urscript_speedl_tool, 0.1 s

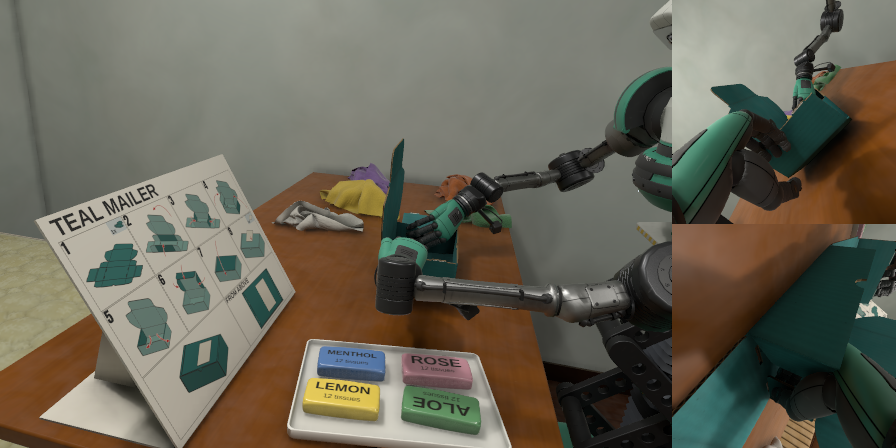R 220 410 1096, -74 57 36, -31 19 -93, 0, tips 16 40 123, 21 53 124, 5 51 124, -12 49 121, -28 51 110. L 138 356 756, -1 76 65, -33 62 -72, 35, tips 15 -22 124, 21 -72 125, 4 -72 125, -13 -73 122, -27 -74 110. Base. Camera 434, 2 32 95, 100 -5 0

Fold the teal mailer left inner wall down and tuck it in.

speedl(in_tool([0.000, 0.000, 0.000, 0.00, 0.00, 0.00]), a=5) # right
rq_move(255) # right
set_thumb([0.000, 0.000, 0.000]) # right
set_index([0.000, 0.000, 0.000]) # right
set_middle([0.000, 0.000, 0.000]) # right
set_ring([0.000, 0.000, 0.000]) # right
set_little([0.000, 0.000, 0.000]) # right
speedl(in_tool([0.002, -0.110, 0.082, 0.24, 0.02, -0.02]), a=5) # left
rq_move(157) # left
set_thumb([0.000, 0.000, 0.000]) # left
set_index([0.000, 0.000, 0.000]) # left
set_middle([0.000, 0.000, 0.000]) # left
set_ring([0.000, 0.000, 0.000]) # left
set_little([0.000, 0.000, 0.000]) # left
set_base([0.000, 0.000, 0.00])
